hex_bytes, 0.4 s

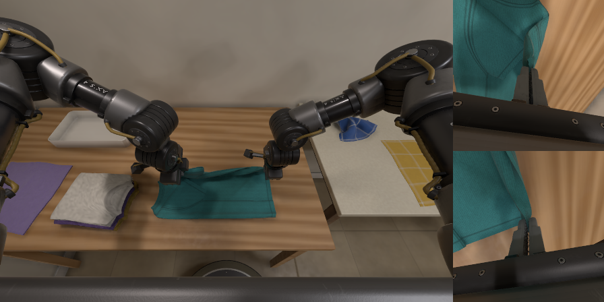R 153 591 377, 1 94 35, 0 -35 94, 4. L -156 532 325, 1 95 33, -1 -33 95, 2. Base. Head 0 52. Camera 648, 0 79 61, 100 0 0

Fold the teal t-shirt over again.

80375D84C72E810809FFF7FD5E78E973480F802F5F800800800800800
